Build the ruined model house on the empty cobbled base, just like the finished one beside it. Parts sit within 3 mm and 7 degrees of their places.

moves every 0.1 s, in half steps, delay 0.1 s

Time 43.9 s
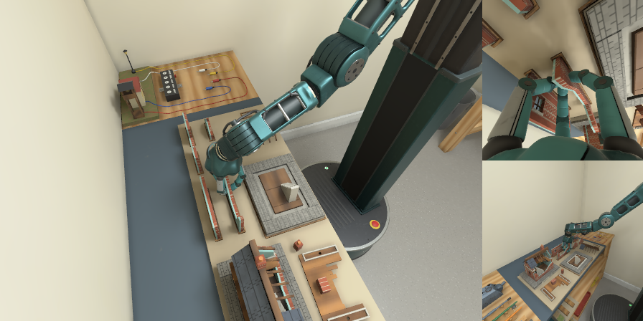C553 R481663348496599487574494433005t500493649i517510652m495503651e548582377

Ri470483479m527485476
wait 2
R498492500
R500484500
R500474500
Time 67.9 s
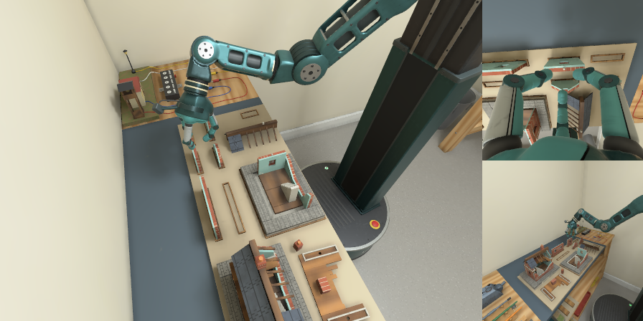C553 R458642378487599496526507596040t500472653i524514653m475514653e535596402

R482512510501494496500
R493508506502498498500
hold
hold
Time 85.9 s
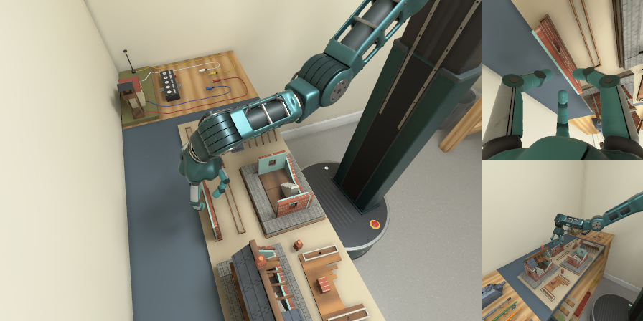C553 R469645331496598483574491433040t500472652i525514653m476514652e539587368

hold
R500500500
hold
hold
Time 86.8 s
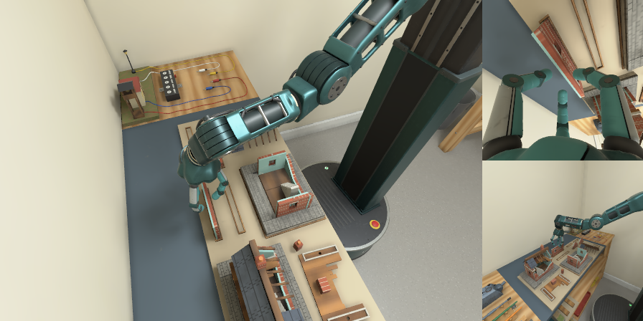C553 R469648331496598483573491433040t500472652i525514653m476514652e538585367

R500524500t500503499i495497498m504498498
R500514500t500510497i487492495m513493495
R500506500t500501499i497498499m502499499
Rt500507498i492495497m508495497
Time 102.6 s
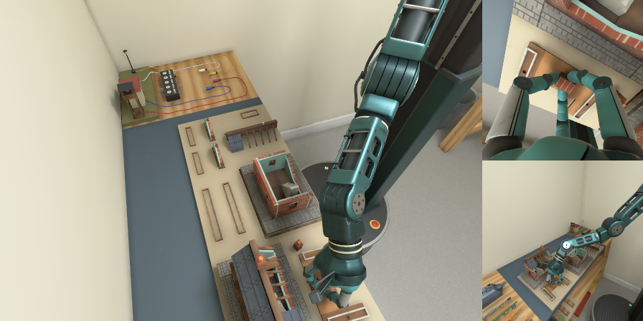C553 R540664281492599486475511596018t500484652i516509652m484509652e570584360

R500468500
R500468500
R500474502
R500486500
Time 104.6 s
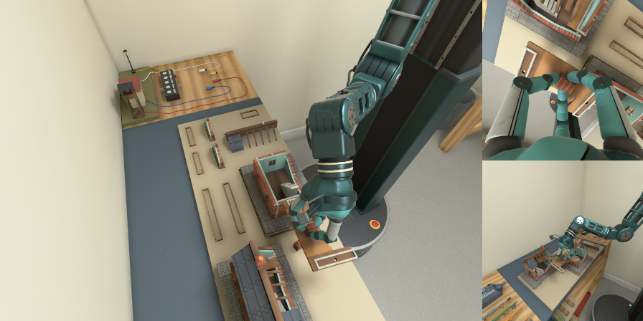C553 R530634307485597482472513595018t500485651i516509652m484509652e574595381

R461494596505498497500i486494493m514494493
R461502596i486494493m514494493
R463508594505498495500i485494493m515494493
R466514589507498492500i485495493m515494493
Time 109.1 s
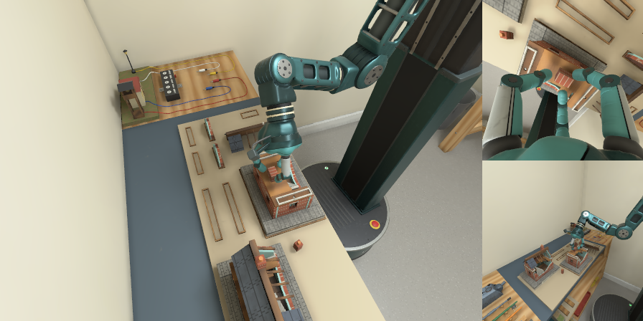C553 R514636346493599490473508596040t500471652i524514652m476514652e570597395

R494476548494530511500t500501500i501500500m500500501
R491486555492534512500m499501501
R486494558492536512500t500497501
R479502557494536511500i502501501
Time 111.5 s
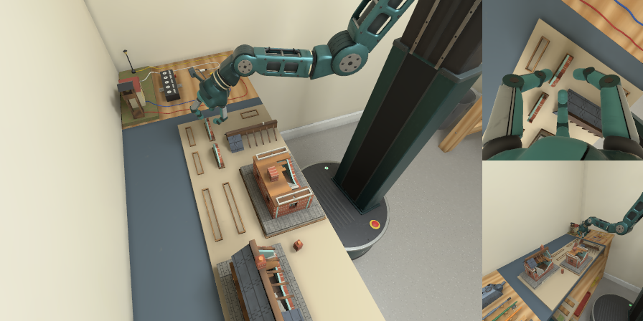C553 R466650412475595520592517535040t500472652i525514653m476514653e563596407

hold
hold
R500516500
R500534500
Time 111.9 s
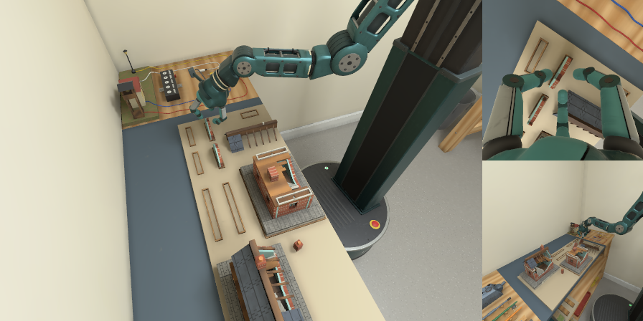C553 R466651412475595521592517534040t500472652i525514653m476514653e562596407

R500542502
R500540500t500502500i498499500m502499500
R500532500t500504499i494496498m506496498
R500520500t500502500i498499500m502499500
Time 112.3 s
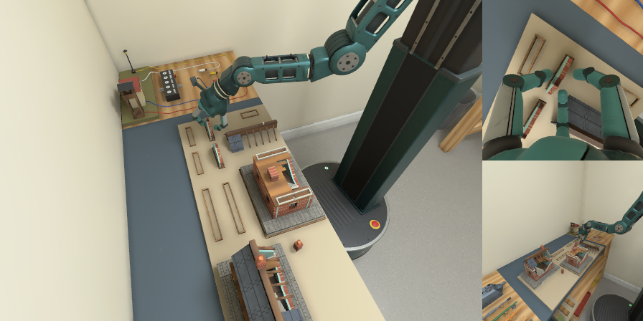C553 R466659413476595521593516534038t500473652i524514653m476514653e561595407

R500508500t500505498i493496497m507496497
Rt500500501i501501501m498501501
Rt500499501
Rt500502501i499499501m502499501
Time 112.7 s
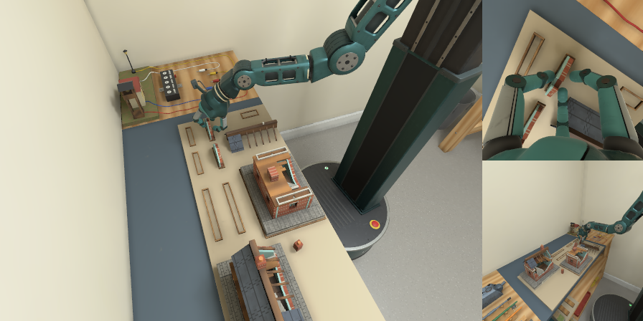C553 R466661413475595521592517534030t500476652i520511651m480511651e561595407

Rt500505500
Ri496498500
Rt500505500i496498500m504498500
Rt500505500m504498500
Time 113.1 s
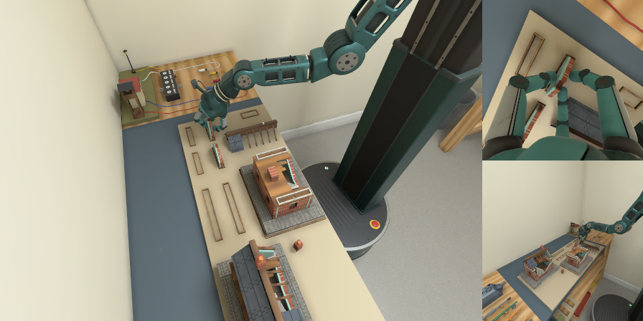C553 R466661413475595521592517534024t500480652i518510652m483510652e561595407

Rt500505500i496498500
Rt500501500i496498500m504498500
Rt500499500i496498500m499500500
Ri495497500
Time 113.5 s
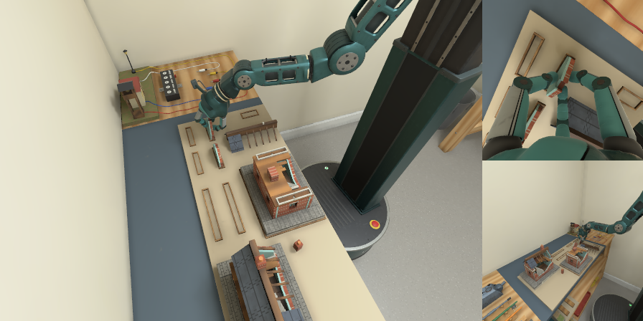C553 R466661413475595521592517534018t500482653i515509653m486508653e561595407

Ri495497500m499501500
Ri495497499
Ri494497499
Ri494497499
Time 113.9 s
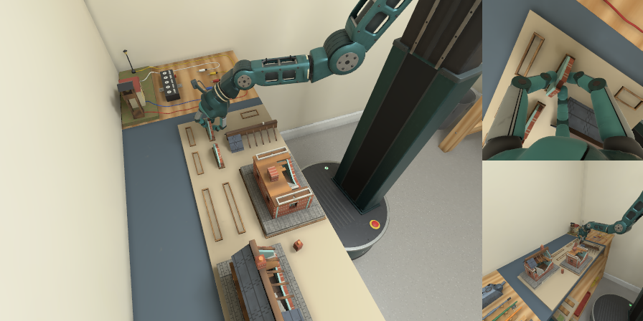C553 R466661413475595521592517534017t500480653i511507653m485509653e561595407

Ri494497499
Ri494496499
Rt500508497i492495495m507496497
Rt500518492i481489486m519489489
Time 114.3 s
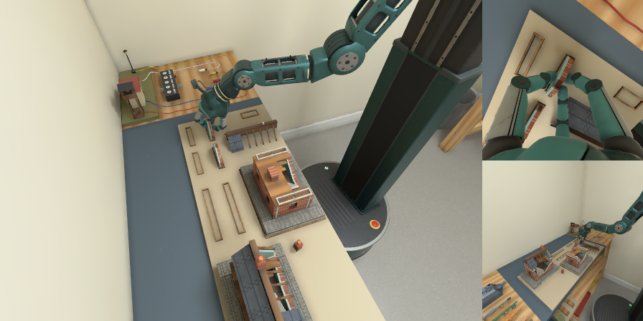C553 R466661413475595521592517534016t500479654i508505654m485509653e561595407

Rt500527485i472484475m528484480
Rt500528484i470483474m524486481
Rm520488484
Ri473484476
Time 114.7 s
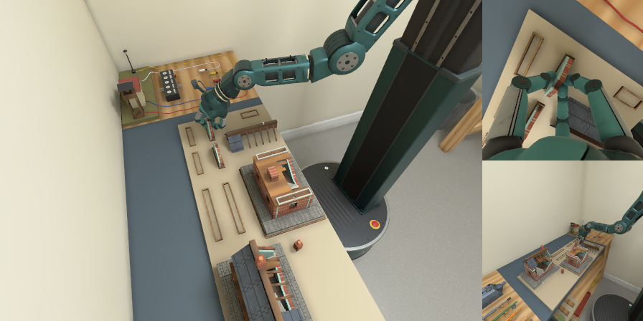C553 R466661413476595521593516534005t500480653i506503651m494503648e561595407

hold
hold
R498492498
R498484498
R500474498
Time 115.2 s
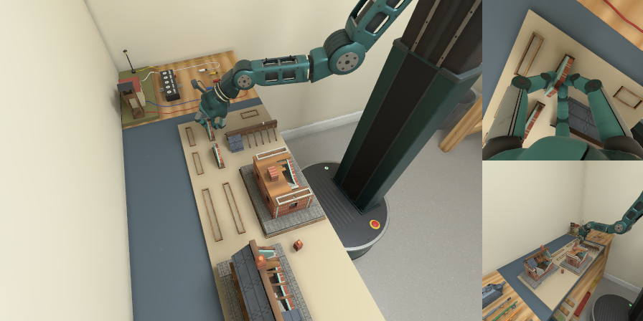C553 R466661413476595521593516534005t500480653i506503651m494503648e561595407

R500468500
R502470500
R502476502
R502486500
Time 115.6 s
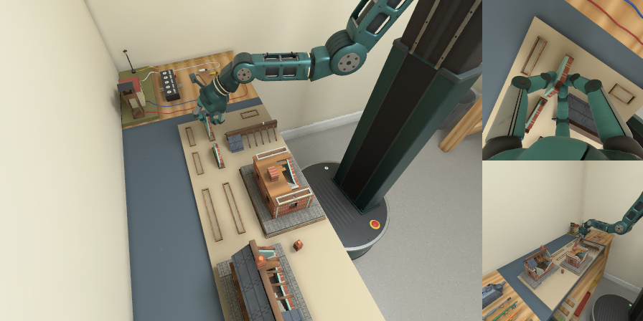C553 R466655413475595521592517534005t500480653i505503651m494503648e562595407

R500496500
hold
hold
R504496497498496500500
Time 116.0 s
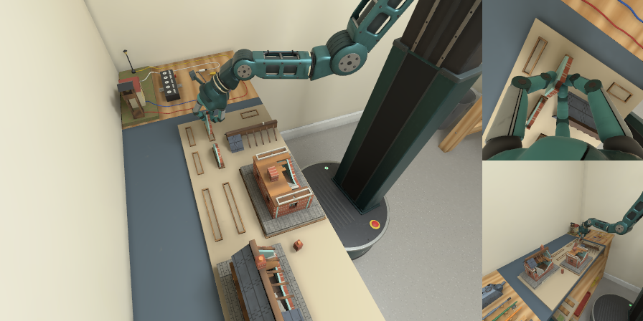C553 R466653413475595521592517534005t500480653i505503651m494503648e562596407

R507492492496492501500
R513488485496486503500
R519482475495478503500
R528476468494468501500
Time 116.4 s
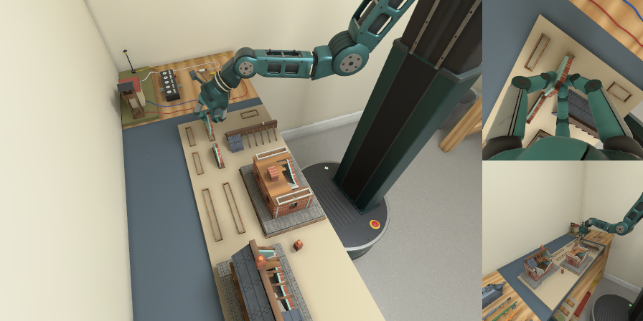C553 R467652411473595518590518539005t500480653i505503651m494503648e564596407

R535472462494462501500
R540470457496458503500
R544470456498454502500
R548472455500454502500
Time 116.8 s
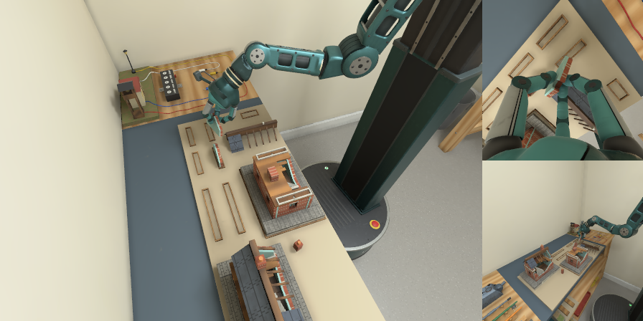C553 R474646403469595507577521560005t500480653i505503651m494503648e572599407

R548476457502454500500
R548478457504454499500
R551480459506454501500
R553482458508454500500
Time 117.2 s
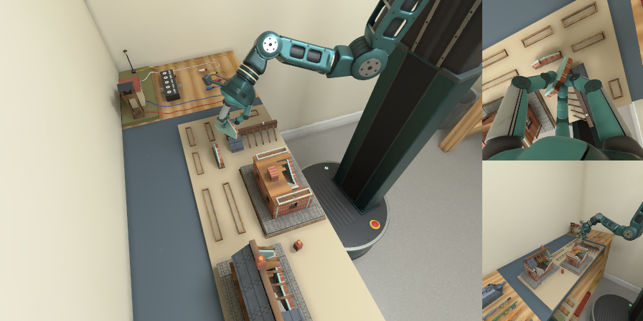C553 R484641393467594497552520583005t500480653i505503651m494503648e578600407

R553482458508456498500
R551480461508456498500
R553480458508454500500
R552476456508454500500
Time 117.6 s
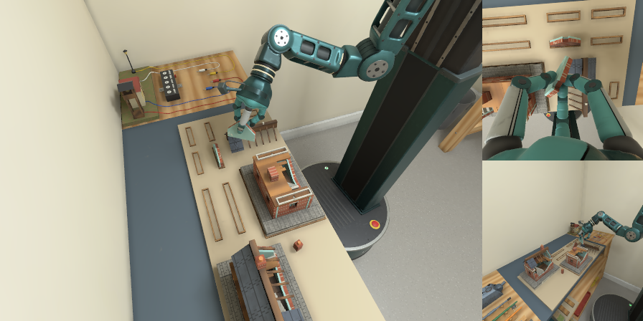C553 R496637384468595492522515596005t500480653i505503651m494503648e582601407

R550476457508456500500
R548480457507456503500
R546488458505458503500
R541498463502466502500
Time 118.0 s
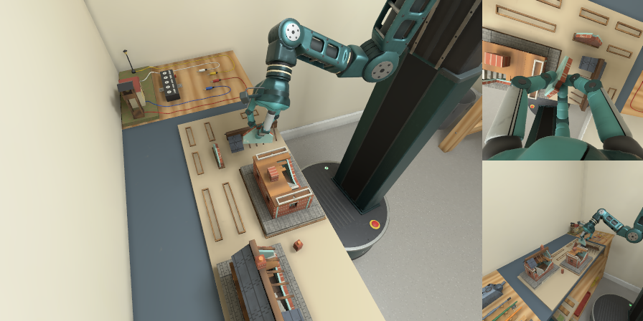C553 R506632375470595488489509599005t500480653i505503651m494503648e584601406

R532506469500474502500
R520510477498482500500
R512510487500488500500
R507508494500494500500
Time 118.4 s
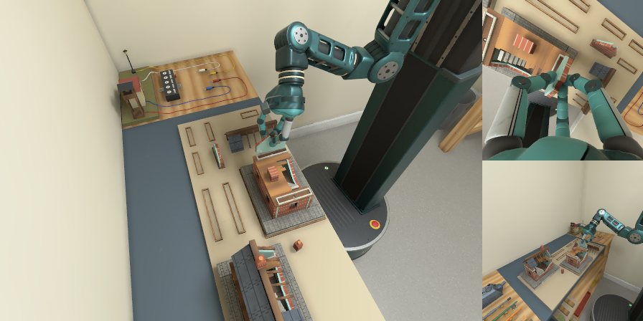C553 R513633368471594483469508595005t500480653i505503651m494503648e586601405

hold
hold
hold
hold
R498502502
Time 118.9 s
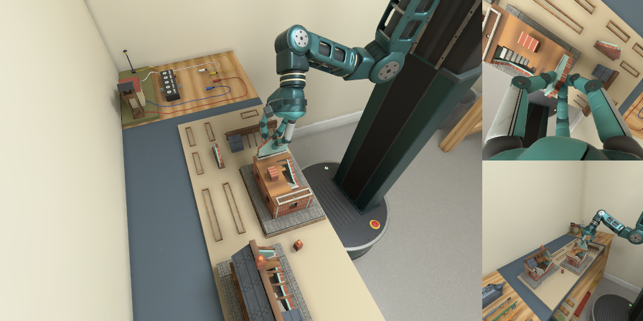C553 R514634367471594482466508594005t500480653i505503651m494503648e587602405

R498506502
R500510502t500527484m520488483
R504508501
R504504501500502500500
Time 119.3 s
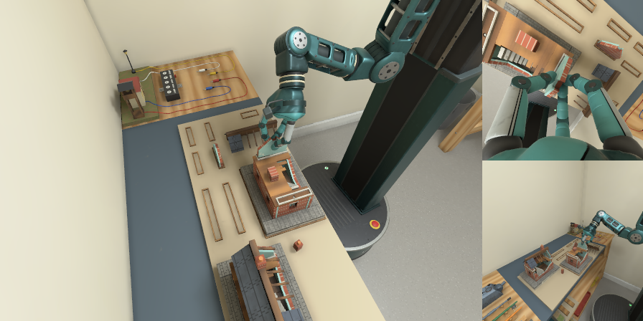C553 R514635368472594482466508594005t500481653i505503651m494503648e587602405

R502502500500502498500
R500504500501500496500
R496506499503500493500
R493506497502500491500
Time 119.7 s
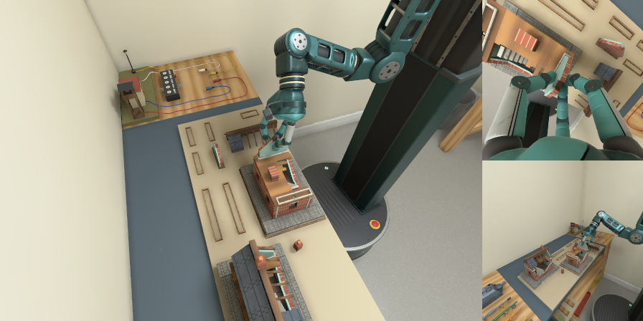C553 R515636368473595483467508594005t500481653i505503651m494503648e587602405

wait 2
Rt500527485m520489484
hold
Rt500521490i479488483m515491489
Rt500507497i492495495m505497497
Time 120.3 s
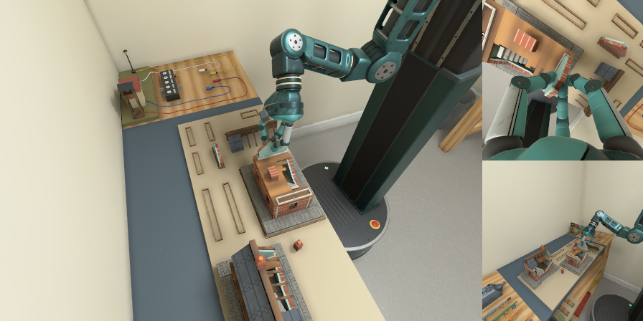C553 R514636368476596483467508594005t500480653i505503651m495503647e584601405

Rt500499500i501500500m499500500
Rt500499500i501501500m499501500
Rt500499500i501501500m498501500
Rt500498499i502501499m498501500
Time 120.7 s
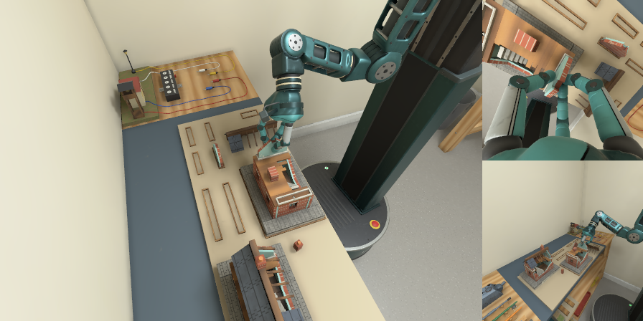C553 R514636367476596483467508594009t500478653i507504652m493504648e584601405

Rt500495499i506504500m494503501
Rt500491499i517510500m488507503
Rt500493500m488507504
Rt500498500i511506501m490506503
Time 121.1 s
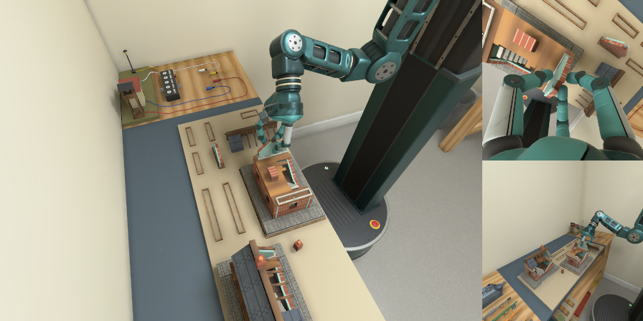C553 R514637367476596483467508594027t500471652i516509651m486508650e584601405

Rt500503500i504502501
Rm497502501
Rm498501501
hold
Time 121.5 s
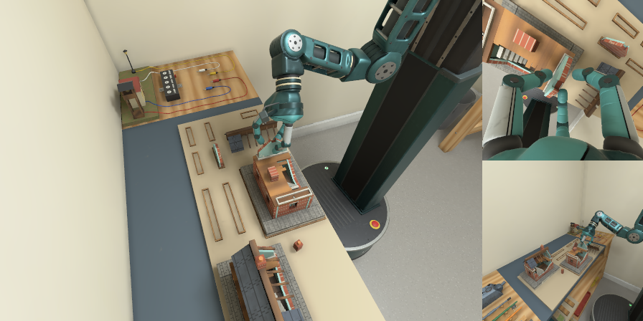C553 R514637368476596483467508594037t500473652i523514652m478513652e584601405

hold
R500492500
R500482500
R500466500
R500454500t500499500i501501500m498501500
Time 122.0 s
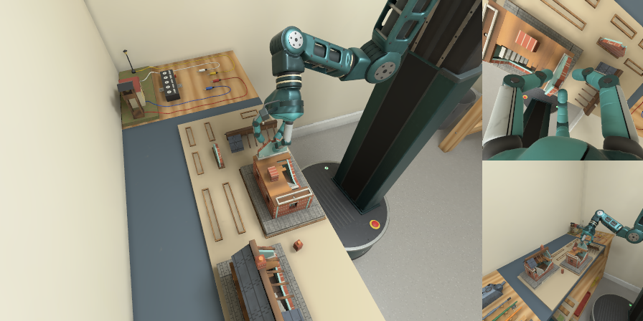C553 R514634368476596483467508594037t500473652i523514652m477513653e584601405

R496454501500502500500
R490464502500504500500
R478482505500508498500
R467502507500512498500
